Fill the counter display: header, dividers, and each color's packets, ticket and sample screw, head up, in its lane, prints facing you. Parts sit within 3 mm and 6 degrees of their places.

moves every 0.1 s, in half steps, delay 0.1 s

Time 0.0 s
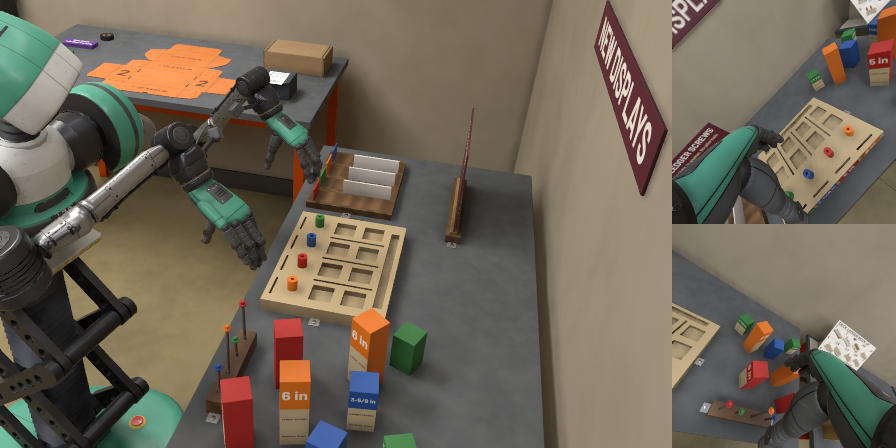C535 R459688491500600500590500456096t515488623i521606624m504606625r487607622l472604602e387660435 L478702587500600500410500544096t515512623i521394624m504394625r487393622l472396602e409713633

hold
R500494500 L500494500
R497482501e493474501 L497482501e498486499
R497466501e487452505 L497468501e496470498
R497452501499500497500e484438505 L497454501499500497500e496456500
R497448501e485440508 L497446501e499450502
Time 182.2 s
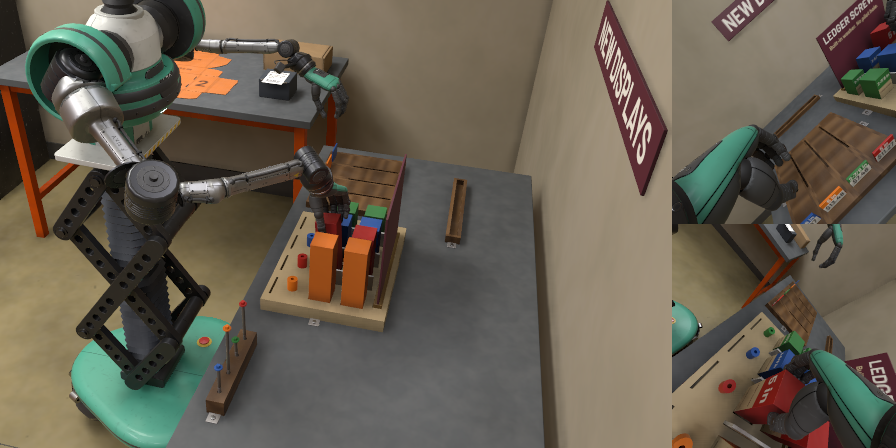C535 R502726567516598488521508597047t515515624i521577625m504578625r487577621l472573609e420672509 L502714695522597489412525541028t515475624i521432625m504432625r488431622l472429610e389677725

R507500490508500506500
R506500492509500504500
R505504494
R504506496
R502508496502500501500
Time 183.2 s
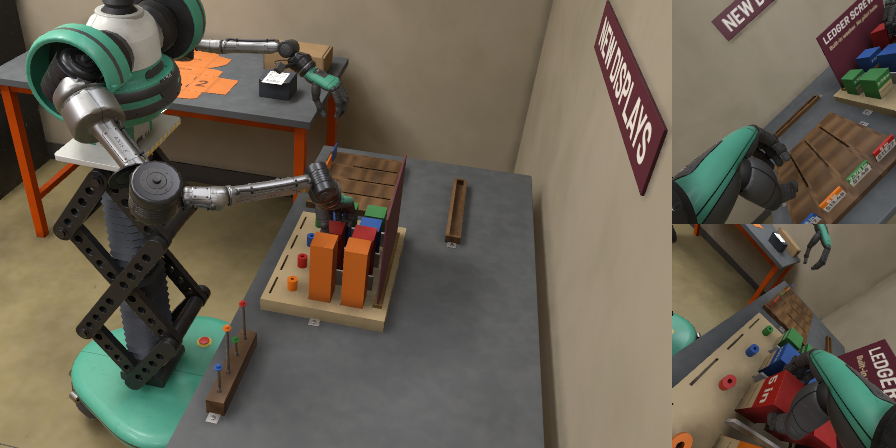C535 R504729564511599496521502598047t515515624i521577625m504578625r488578622l472573609e420673511 L502714695522597489412525541028t515475624i521432625m504432625r488431622l472429610e389677725

hold
Rt501517498i499490499m500495499
Rt500506500i500497500m500498500r500499500
R500498500t500499500i500501500m500501500r500501500l500501500
Rt500499500i500501500m500502500r500502500l500502500
Rt500499500i500502500m500502500r500503500l500503500
Rt500499500i500502500m500503500r500503500l500503500
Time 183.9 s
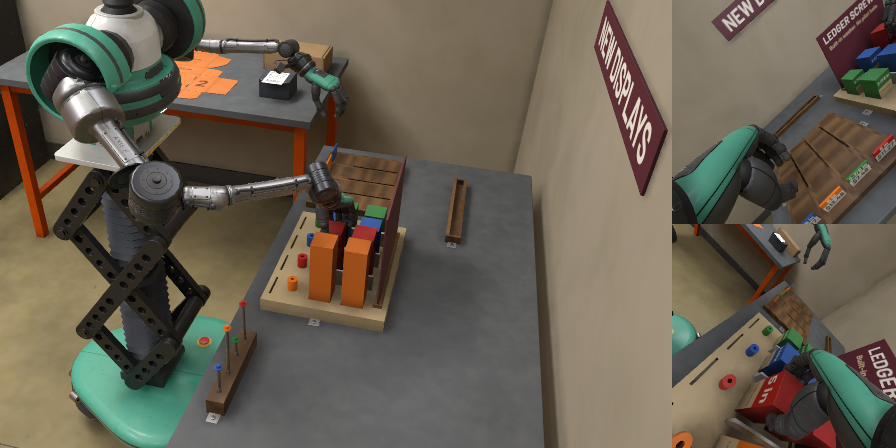C535 R504729564511599496521502598052t516512625i521579626m504579625r488579622l472575609e421673511 L502714695522597489412525541028t515475624i521432625m504432625r488431622l472429610e389677725

Rt499495500i500506500m500505500r500506500l500507500
Rt499492499i500507500m500507500r500507500l501510500
Rt499495500
R499502502t500498500
hold
Rl500501500
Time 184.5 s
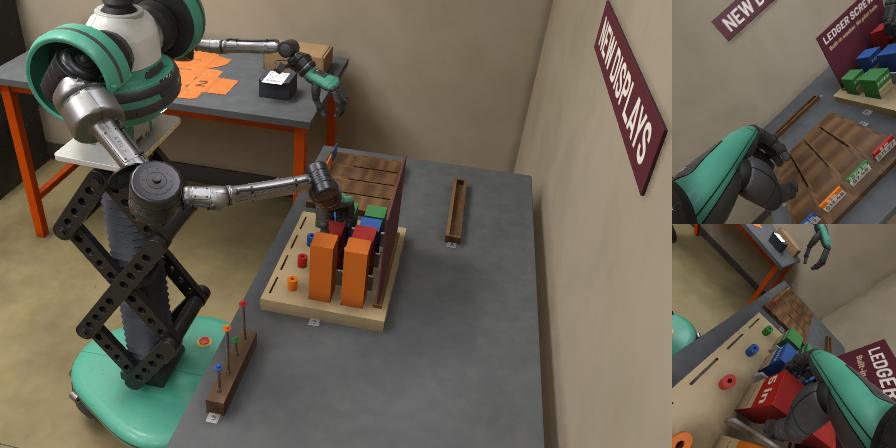C535 R504729564511599496521502598065t515506625i521586626m504587625r488587622l473586609e421673511 L502714695522597489412525541028t515475624i521432625m504432625r488431622l472429610e389677725

hold
Rl500502500
Rl500502500
Re494524513
Re488542523
Re488544530
Re489540532
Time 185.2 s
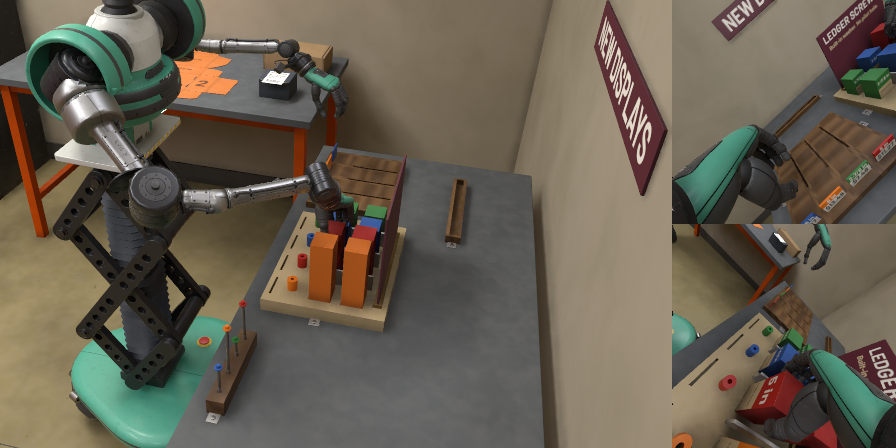C535 R504729564511599496521502598065t515506625i521587626m504587625r488587622l473589609e419680515 L502714695522597489412525541028t515475624i521432625m504432625r488431622l472429610e389677725

Re489540537
R501500498e491538540
Re492534538
hold
hold
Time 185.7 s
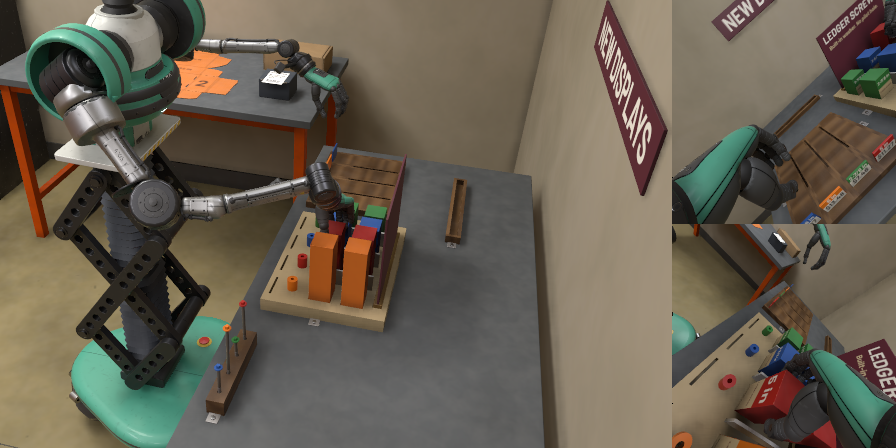C535 R504729564511599496521502598065t515506625i521587626m504587625r488587622l473589609e417688523 L502714695522597489412525541028t515475624i521432625m504432625r488431622l472429610e389677725

hold
hold
R498482499 L498520499r500501500l500501500
R498460499500502500500 L497544496t500495499i500503499m500502499
R496432494501508498500 L498566495504500502500t500498500i500501500m500501500
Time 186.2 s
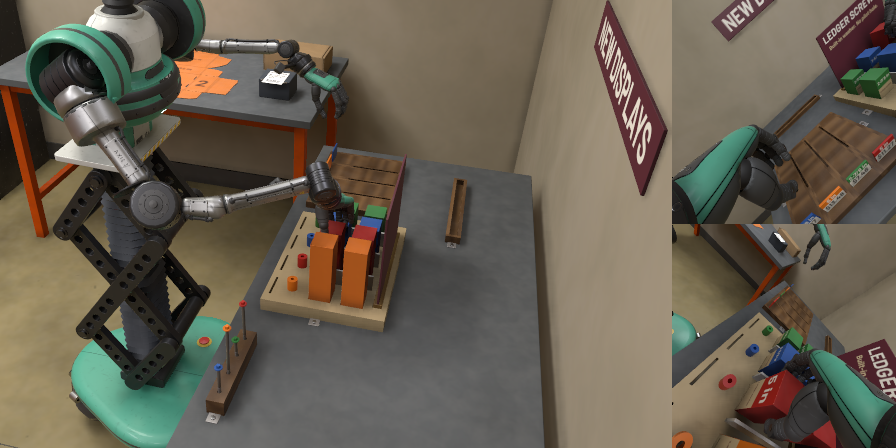C535 R504728564511599496521502598065t515506625i521587626m504587625r488587622l473589609e417688524 L502715695522597489412525541028t515475624i521432625m504432625r488431622l472429610e388677725

R490416484503516499500 L499578493507502504500t500494499i500503499m500502499
R477422460506524501500e475498470 L500582491508502506500t501488497i500506499m500504499
R463438435508532502500 L502578492510502507500t500501500i500500501m500500501
R454458417508536502500 L501564494i500498501m500499501
R449476410509540500500 L500544496504500502500t499508502
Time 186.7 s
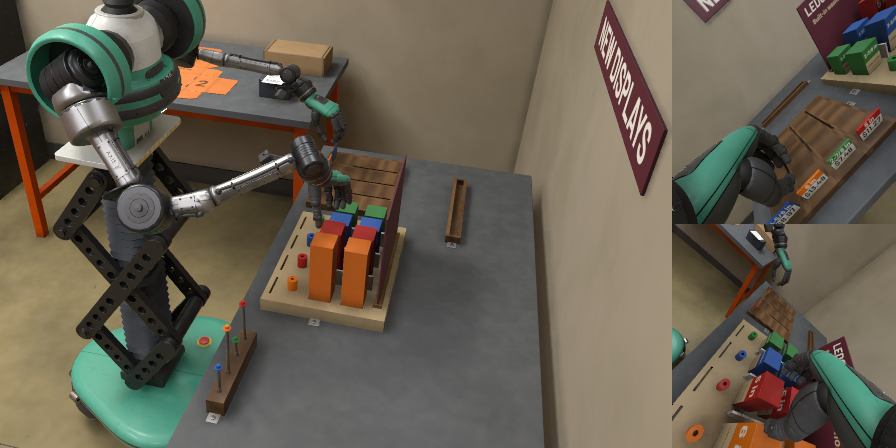C535 R500709556511599498537498593065t515506625i521587626m504587625r488587622l473589609e411687516 L502735693518598494412519543014t516465622i521437625m504435625r488432622l472430610e392680723

R445488408509542500500 L499522497
R443492407509544500500
R446492406510544498500
R448492407509546495500e403502479
R447490409508546497500e407502490
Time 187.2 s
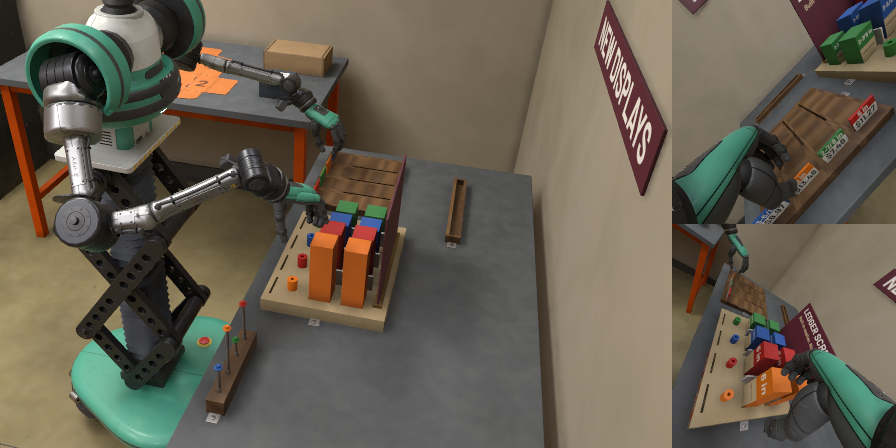C535 R485705532512599502570490571065t515506625i521587626m504587625r488587622l473589609e387688504 L502741693517598496411517543025t515473624i521434625m504433626r488432622l472430610e393682722

R447488409508546497500
R448486407507546495500
R448486407505544494500
R448484407504542496500 L500500500
R450482408504540496500
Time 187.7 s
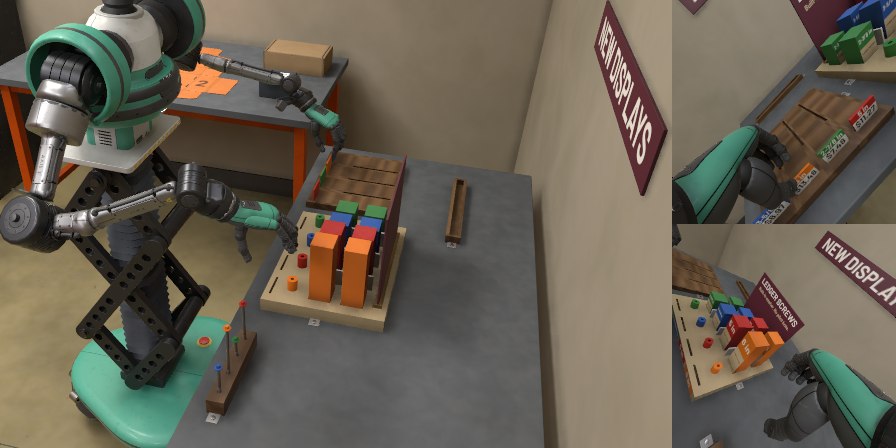C535 R471701507519598503592481535065t515506625i521587626m504587625r488587622l473589609e363689504 L502741693517598496411517543025t515473624i521434625m504433625r488432622l472430610e393682722

R449482410504538496500
R451484413504534496500
R459486426502526496500
R468490442501518498500
R483496467500510500500
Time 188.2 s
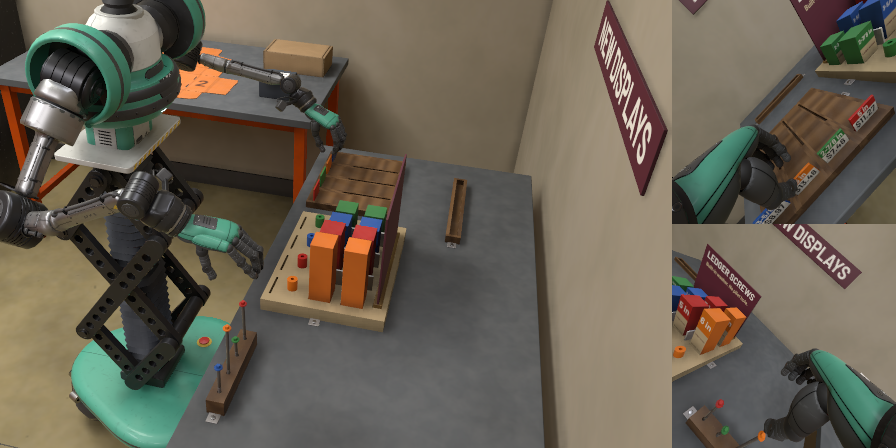C535 R458696485525597500597475503065t515506625i521587626m504587625r488587622l473589609e353691509 L502741693517598496411517543025t515473624i521434625m504433626r488432622l472430610e393682722

R495498488500504500500
hold
hold
hold
L501510498t500497500i500503500m500503500r500504500l500503500
L502522496498500499500t500495500i500505500m500505500r500506500l500506500
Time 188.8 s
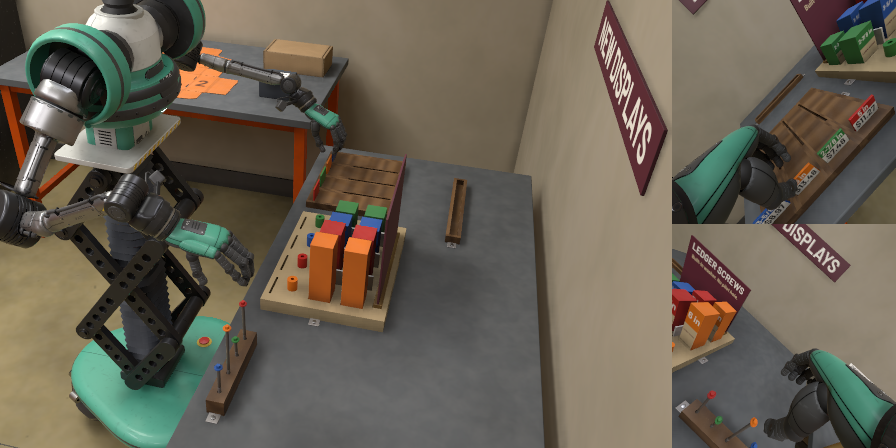C535 R456696480525597499597475499065t515506625i521587626m504587625r488587622l473589609e352691510 L502741693517598496411517543025t515473624i521434625m504433626r488432622l472430610e393682722

L501530498i500505500m500505500r500506500
L500532500t500496500i500505500m500506500r500506500l500506500
L500530500t500497500i500505500m500506500r500506500l500506500
L500530500t500497500i500505500m500506500r500506500l500506500
R500500500 L500526500t500496500i500506500m500506500r500506499l501507500
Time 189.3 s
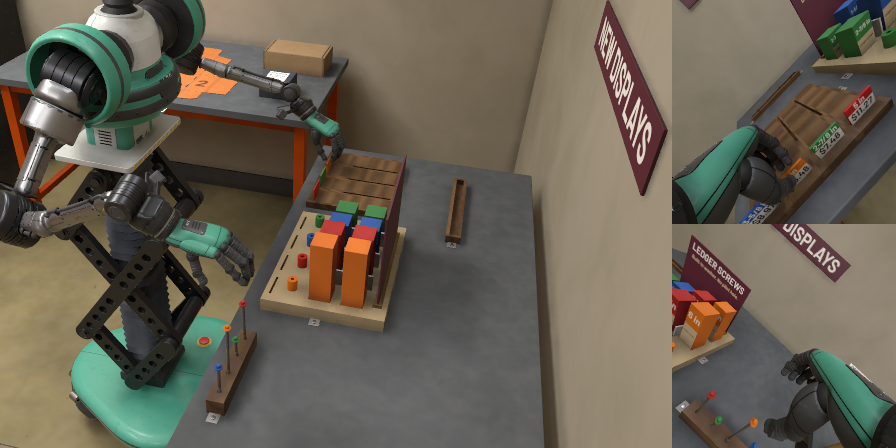C535 R456696480525597499597475499065t515506625i521587626m504587625r488587622l473589609e352691510 L502749692518598495412518543012t515468624i521440626m504441626r488441622l472438610e394684720

L500518500t500496500i500506500m500506500r500506499l501506500
L500510500t500496500i500506499l500505499
Lt500499500i500502499m500501499r500503500
Lt501487496i499508497m500503498r500505500l500505500
Lt503474489i499514494m500506496
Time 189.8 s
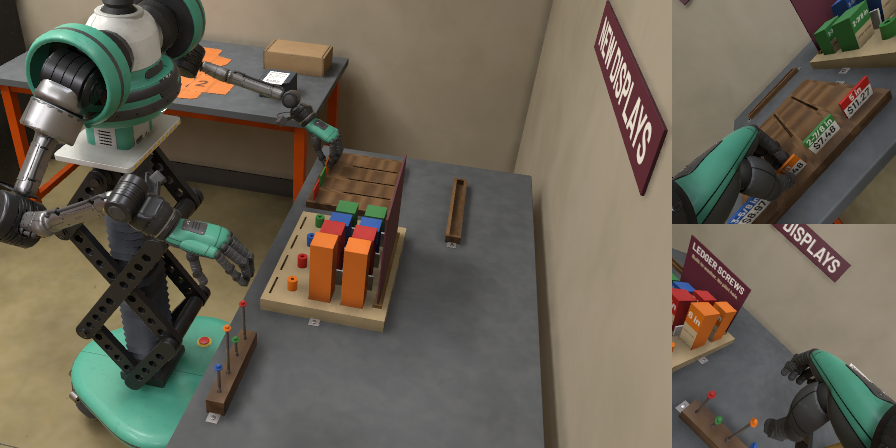C535 R456696480525597499597475499065t515506625i521587626m504587625r488587622l473589609e352691510 L503753692518598495412518543002t515464625i521446626m504449626r488449621l472447609e395685719

L500496500t505466482i498520491m501509495r500503500
L500480500t504468483i498520490m501509495r501504498
L499460497i497522490m501510495r501505497
L498436490r501506497
L498416477r501504498
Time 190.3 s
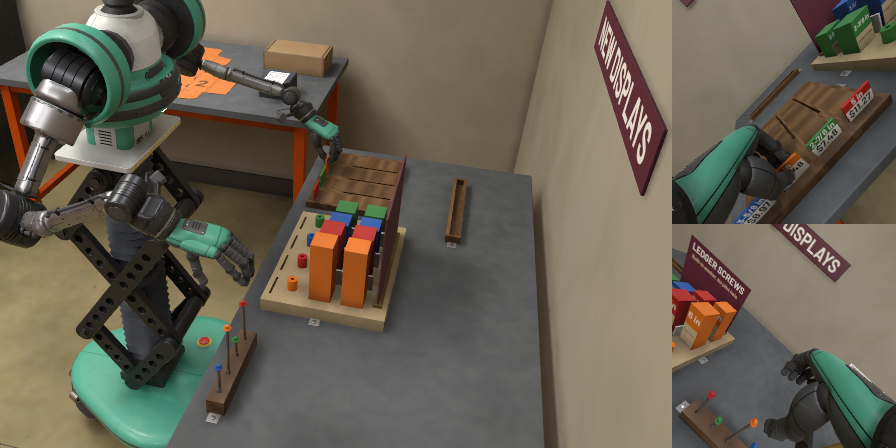C535 R456696480525597499597475499065t515506625i521587626m504587625r488587622l473589609e352691510 L502749692518598495412518543000t517460623i523446626m505449625r488452621l472451610e394684720

L494420450i497522489
L490436426
L487462409
L486482397
L485498395
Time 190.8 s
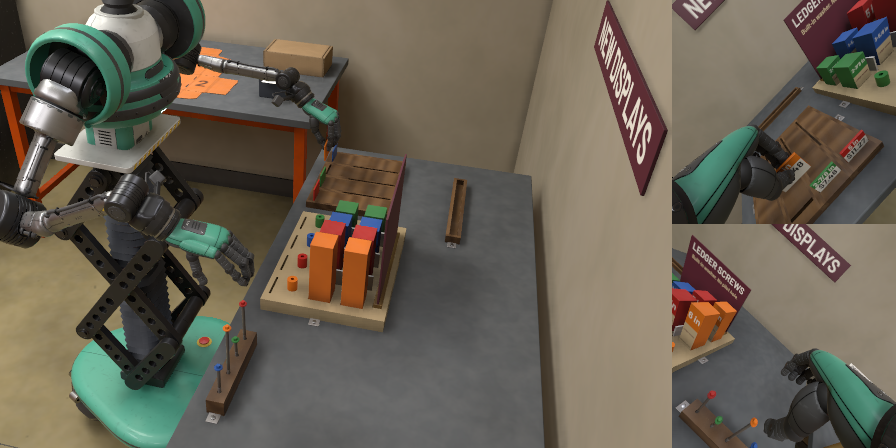C535 R456696480525597499597475499065t515506625i521587626m504587625r488587622l473589609e352691510 L500732677518598495411518543000t517461623i522447626m505450625r488453621l472451610e392685720

L485504395
L483506394
L481506395
L478504395502502496500
L477502393504502493500
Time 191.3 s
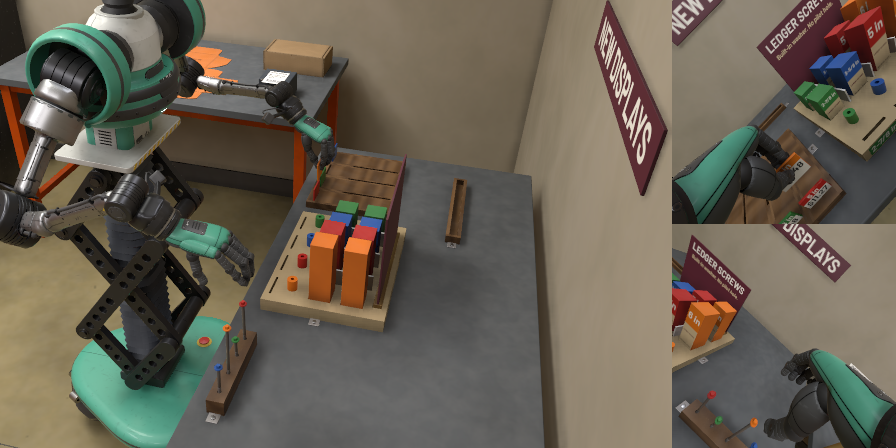C535 R456696480525597499597475499065t515506625i521587626m504587625r488587622l473589609e352691510 L496732649518598495411518543000t517461623i522447626m505450625r488453621l472451610e395697707

L475500392504502491500
L474500394504502491500
L474500395505500489500
L474498395507500490500t501469484
L472496395507502490500
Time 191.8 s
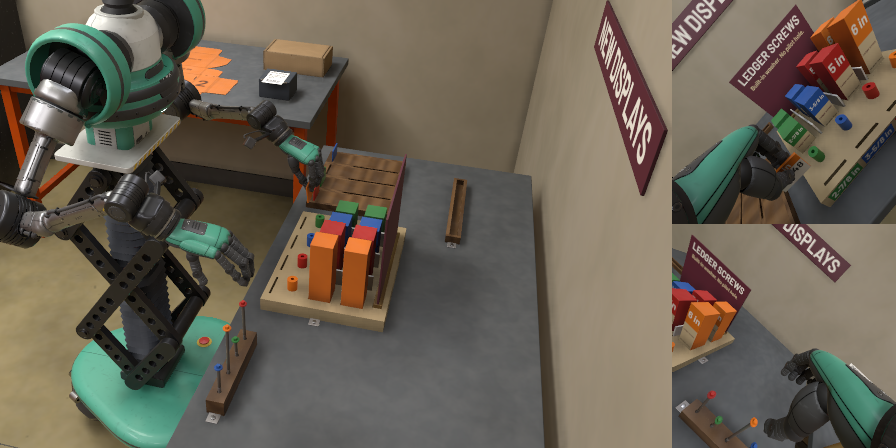C535 R456696480525597499597475499065t515506625i521587626m504587625r488587622l473589609e352691510 L489732621525597499413523545000t517461623i522447626m505450625r488453621l472451610e394707688

L474496395506502487500e517514444
L474496395506502487500e544508466
L473496397506502487500e562504468
L473496397505500489500e570500463
L473498397504500491500e570498450
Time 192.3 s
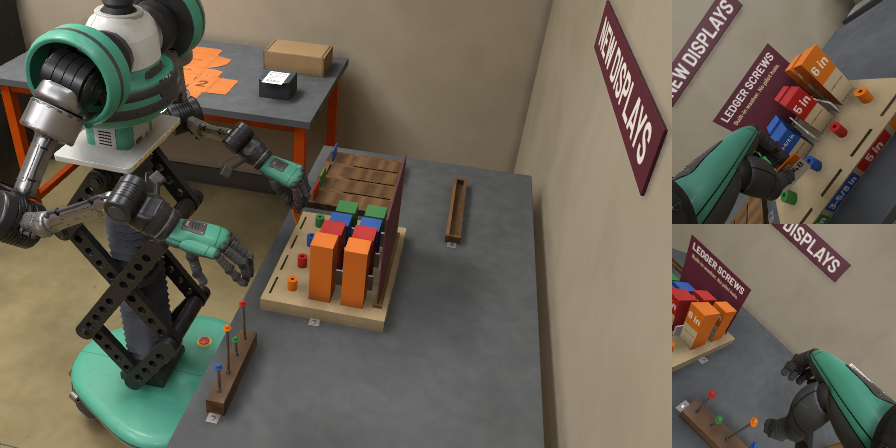C535 R456696480525597499597475499065t515506625i521587626m504587625r488587622l473589609e352691510 L482731593535593505417529547000t516461624i522447626m505450625r488453621l472451610e401711673

L473500397504502491500e545496431
L473504397504502491500e518496418
L471508396e508492412
L472514399501500498500e529484418
L475526405e551476429
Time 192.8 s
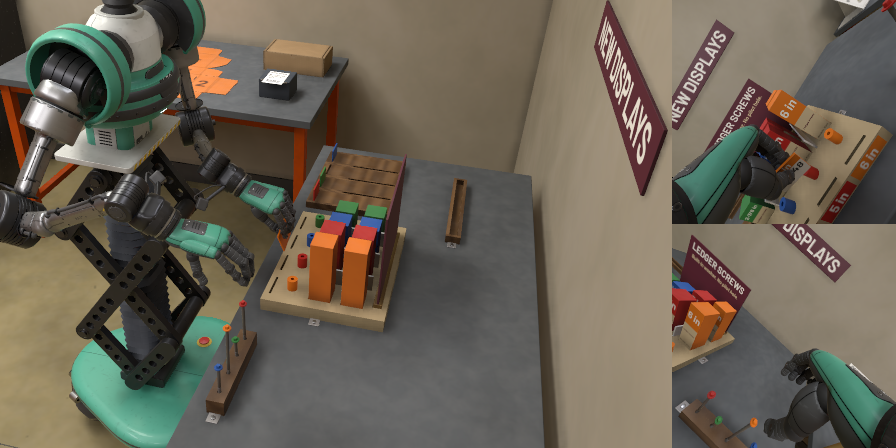C535 R456696480525597499597475499065t515506625i521587626m504587625r488587622l473589609e352691510 L475731565542590509419533548000t516461624i522447626m505450625r488453621l472451610e411709654

L480540419e554470440
L489548450e541476462
L495544479e528484485
L497528496e515494496
L499510502500500500500
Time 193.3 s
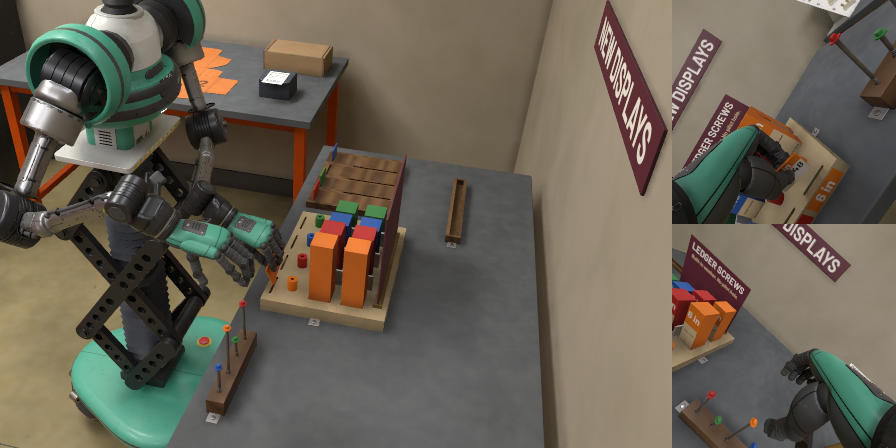C535 R456696480525597499597475499065t515506625i521587626m504587625r488587622l473589609e352691510 L470741547543590510419533549000t516461624i522447626m505450625r488453621l472451610e422703641

hold
hold
hold
hold
L500500500498500504500
L500502500493500510500e511500505
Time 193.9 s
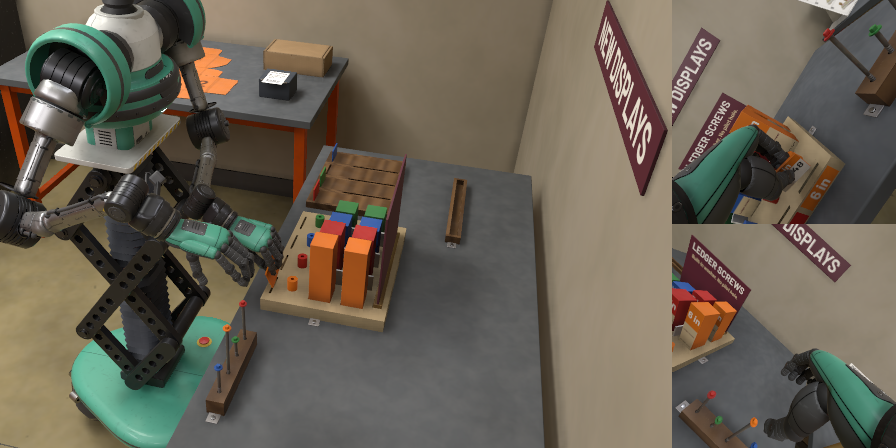C535 R456696480525597499597475499065t515506625i521587626m504587625r488587622l473589609e352691510 L470743547543590510419533549000t516461624i522447626m505450625r488453621l472451610e423703641

L502506501493500510500
L502510501e514496503
L499508497e514492498
L496506496e513492495
L494504495e512494495
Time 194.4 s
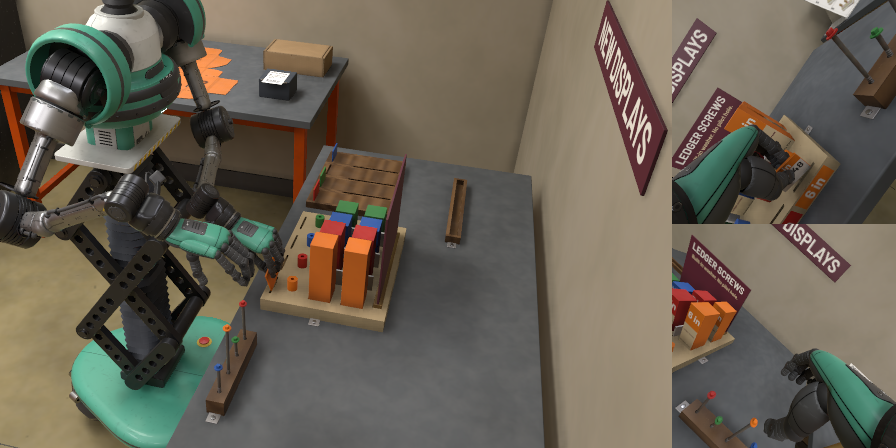C535 R456696480525597499597475499065t515506625i521587626m504587625r488587622l473589609e352691510 L470745547538592506418531547000t516461624i522447626m505450625r488453621l472451610e425702642

L494502495e510494494
L498502495498498508500e512492493
L504502496497496519500e521488495
L511502496495496524500e526486497
L512504499493496528500e527488504
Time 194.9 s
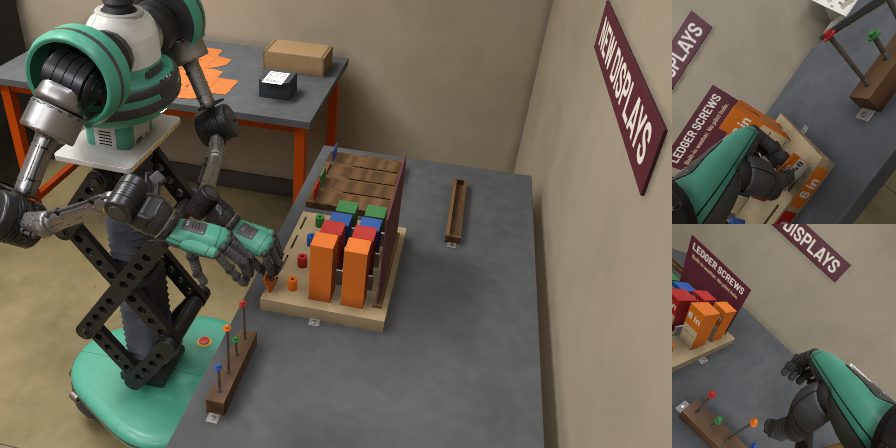C535 R456696480525597499597475499065t515506625i521587626m504587625r488587622l473589609e352691510 L469746546533594506415526546000t516461623i522447626m505450625r488453621l472451610e429700640

L513504502491496527500e527488509
L513504502488498521500e526490515
L511504505484500514500t500469484e523494525
L507506508484500510500e521496530
L504508506488500505500e513498520
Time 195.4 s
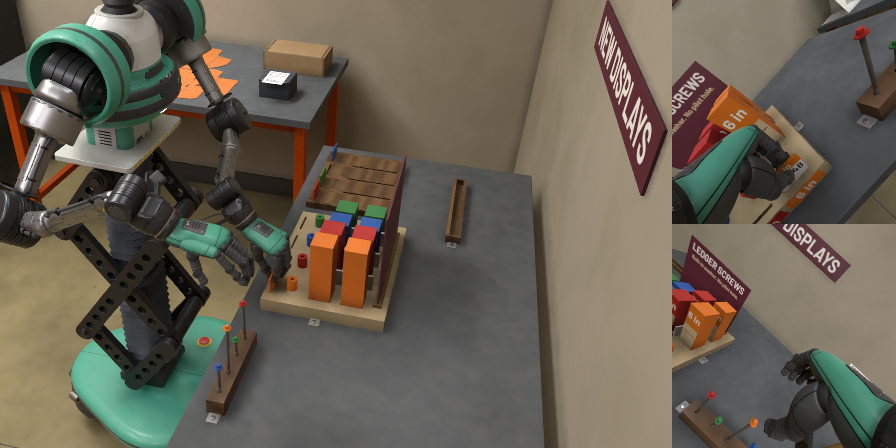C535 R456696480525597499597475499065t515506625i521587626m504587625r488587622l473589609e352691510 L472747546513599498410512543000t516461624i521447626m505450625r488453621l472451610e436697644

L503510504
L501510503
L501508503
hold
hold
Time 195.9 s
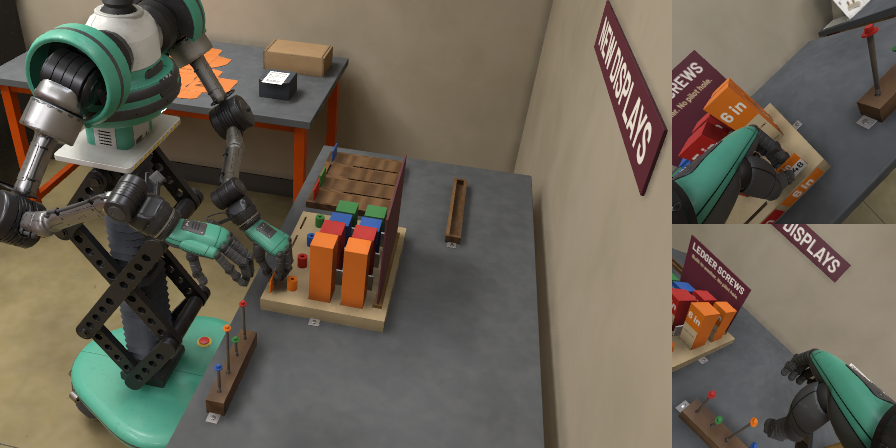C535 R456696480525597499597475499065t515506625i521587626m504587625r488587622l473589609e352691510 L472749547510599492410512542000t516461624i521447626m505450625r488453621l472451610e437697647

L502500501t500478490i498516493m499507496
Lt500493498i499505498m500502499r500501500
Lt500501500i501499500m500499500r500499500l500499500
Lt500501500i501498500m501498500r500498500l500498500
Lt500501500i501498500m501498500r500498500l500497500
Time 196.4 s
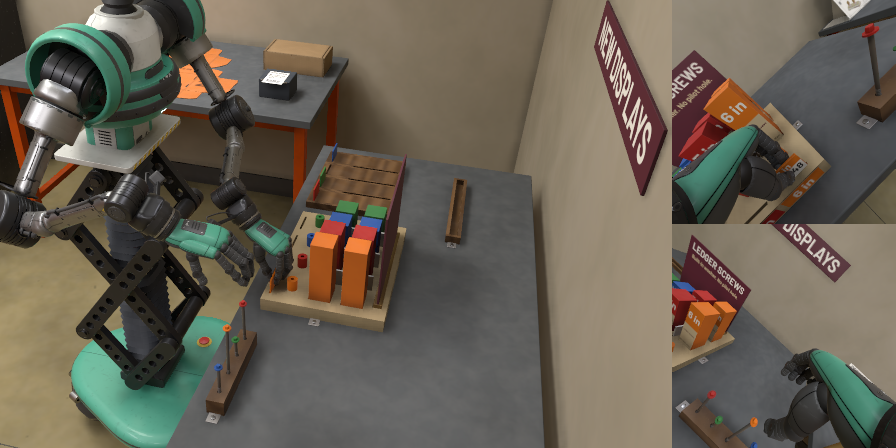C535 R456696480525597499597475499065t515506625i521587626m504587625r488587622l473589609e352691510 L472749547510599493410512542000t516463624i521446626m505449625r488452622l472451610e437697647

Lt500502500i500498500m501498500r500497500l500497500
L500498500t500501500i500498500m500497500r500497500l500497500
L500484500t499507499i500493499m500492500r500492500l500490500
L500464500t499510500i500489500m500487501r500488500l499487500
L500436500t499508501i500491500m499488501r500491500l500487500
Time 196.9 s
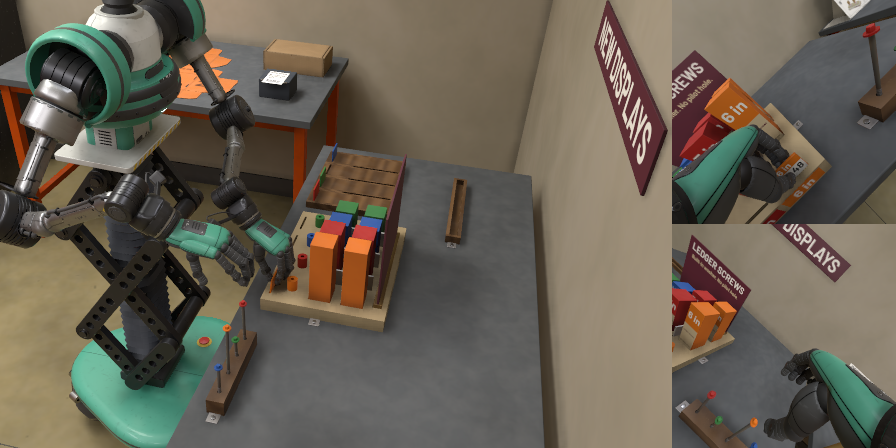C535 R456696480525597499597475499065t515506625i521587626m504587625r488587622l473589609e352691510 L472747547510599493410512542011t516467624i521440625m506442625r488445621l472443609e438697647

L502410501t500504501m498493500r500491500l500491500
L502394505r500494500e527482500
L503390508m499500500e530478499
L505390516e528478498
L507388521r500499500e527478500
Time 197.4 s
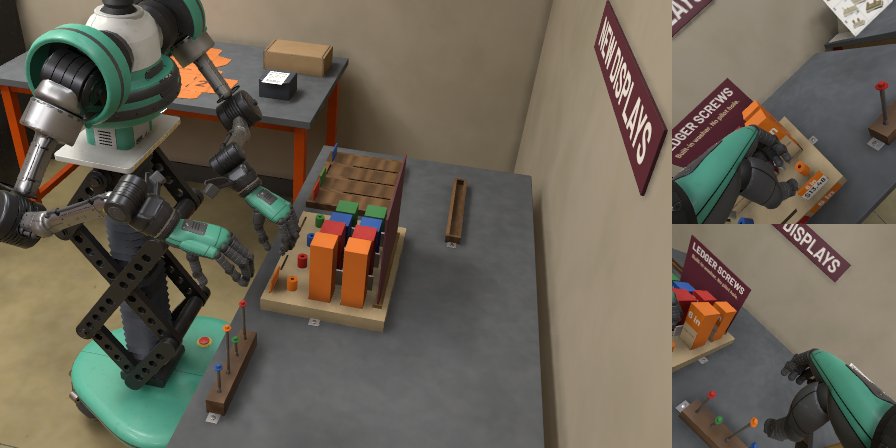C535 R456696480525597499597475499065t515506625i521587626m504587625r488587622l473589609e352691510 L473725548510599492410513542025t515473625i521433626m504433625r488434621l472431609e443694648

L510392529e528476503
L511394537
L515400547
L518406558e533470523
L522414569e549454545
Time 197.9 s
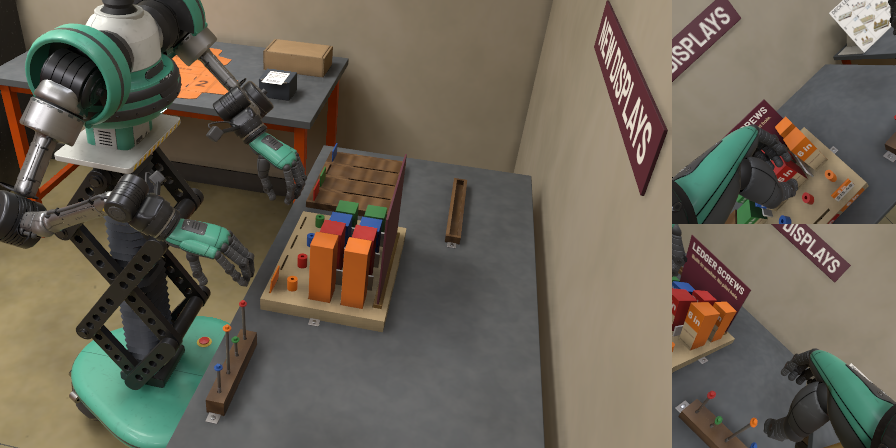C535 R456696480525597499597475499065t515506625i521587626m504587625r488587622l473589609e352691510 L475696557511599492410513542025t515473625i521433626m504433625r488433621l472431609e450688649

L524420579e554442562
L527434589e537458570
L528446596e517478573
L528458601e504490578
L527464603e495492582
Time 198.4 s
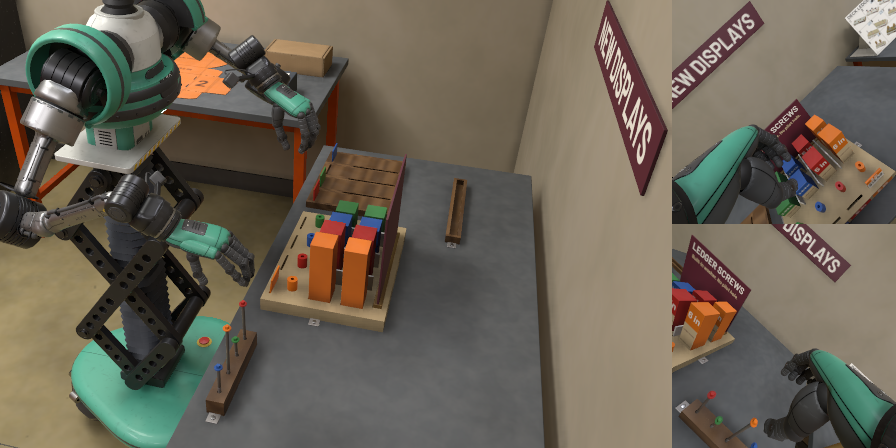C535 R456696480525597499597475499065t515506625i521587626m504587625r488587622l473589609e352691510 L482677579511599493410513542025t515473625i521433626m504433625r488433621l472431609e460678665

L526470605
L526476609
L524484610
L521490611
L517500611
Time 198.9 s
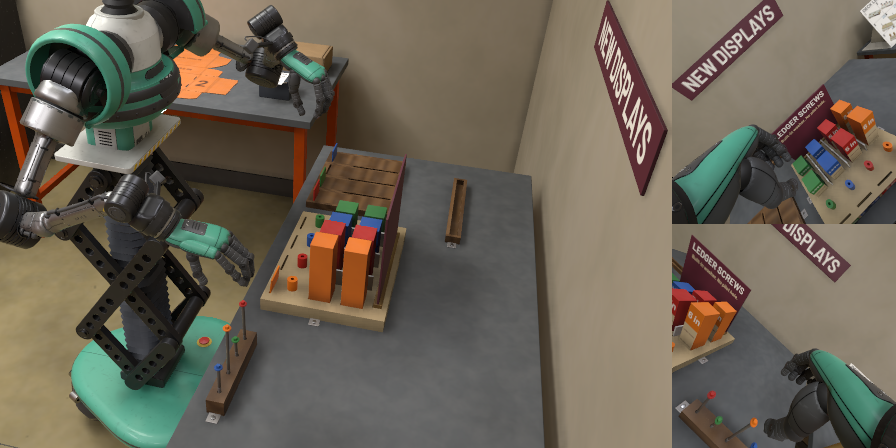C535 R456696480525597499597475499065t515506625i521587626m504587625r488587622l473589609e352691510 L489670607511599493410513542025t515473625i521433626m504433625r488433621l472431609e455677689

L515512610500498500500
L512528606
L508544602
L504564587e395496573
L501582570e396510547
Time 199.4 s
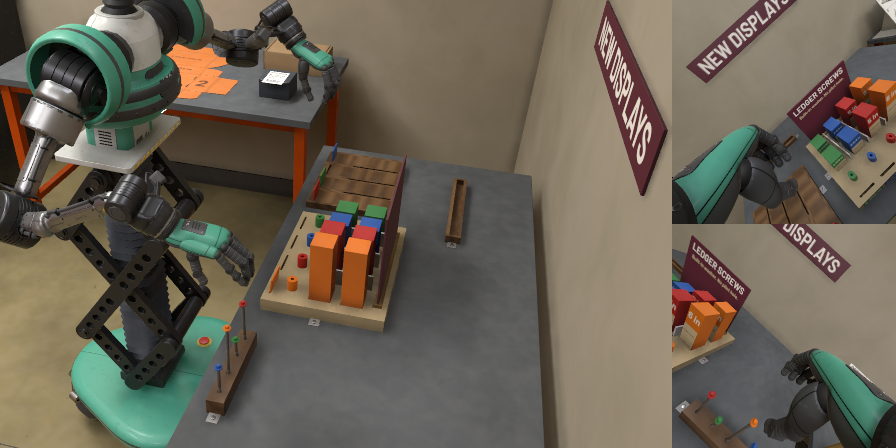C535 R456696480525597499597475499065t515506625i521587626m504587625r488587622l473589609e352691510 L493676636511599492410513542025t515473625i521433626m504433625r488433621l472431609e434674717

L500598554503500499500e404518528
L502606541504502496500
L500612531504502493500
L499614524504502491500
L499614520504500493500
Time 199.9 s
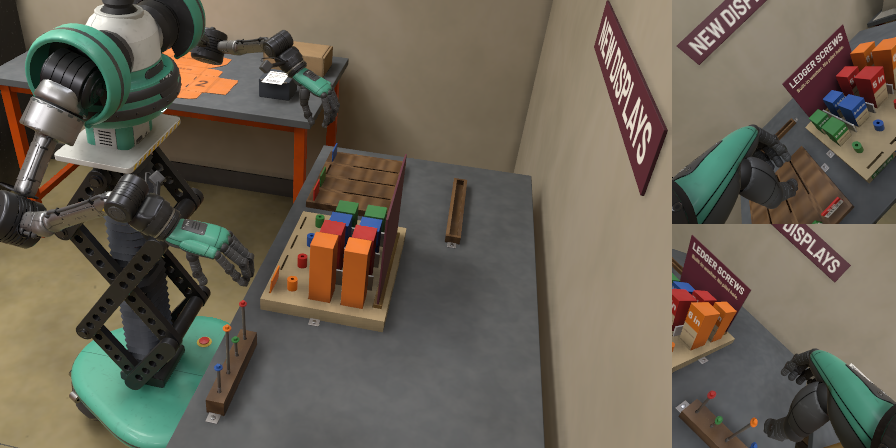C535 R456696480525597499597475499065t515506625i521587626m504587625r488587622l473589609e352691510 L494701650514599494411515543025t515473625i521433626m504433625r488433621l472431609e409678724

L499614515503500495500
L498612508
L500610504
L499594502
L499570502
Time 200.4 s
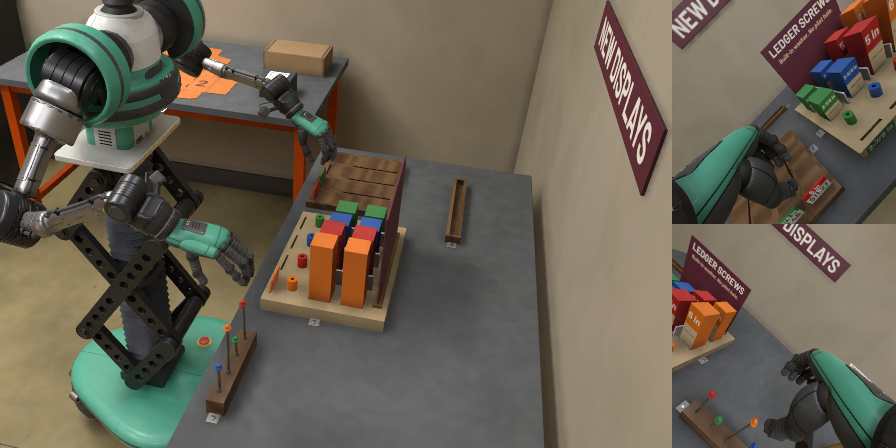C535 R456696480525597499597475499065t515506625i521587626m504587625r488587622l473589609e352691510 L494731653518598495412518543025t515473625i521433626m504433625r488433621l472431609e398685719

L499540502
hold
hold
hold
L501512498t500498500i500502500m500501500l500502500
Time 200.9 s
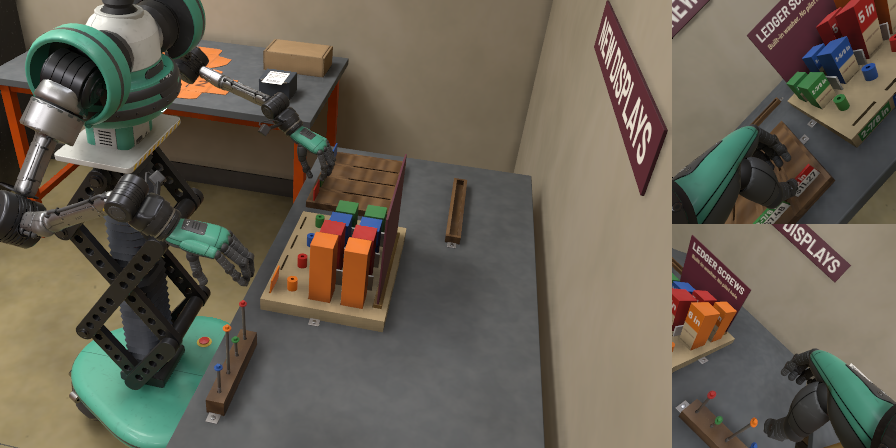C535 R456696480525597499597475499065t515506625i521587626m504587625r488587622l473589609e352691510 L494741653518598495412518543025t515473625i521433626m504433625r488433621l472431609e396688717

L501524498t500494500i500506500m500505500r500504500l500506500
L500528500
L500528500t500495500i500506500m500505500r500504500l500506500
L500530500t500495500i500506500m500505500r500504500l500506500
L500530500t500495500i500506500m500505500r500504500l500506500
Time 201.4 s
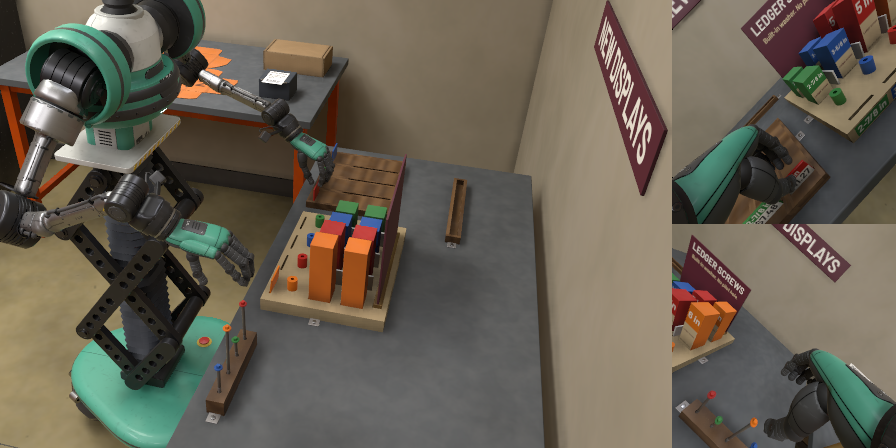C535 R456696480525597499597475499065t515506625i521587626m504587625r488587622l473589609e352691510 L494747653518598495412518543014t515468625i521439626m504438625r488437621l472437609e396690715

L500524500t500495500i500507500m500505500r500504500l500506500
L500518500t500495500i500507500m500506500r500504500l501506500
Li500504499m500506500r500504500
L500504500t500498499i499504498m500501499r500505500l500503500
Lt501485494i498511496m500502498r500510500l500504500
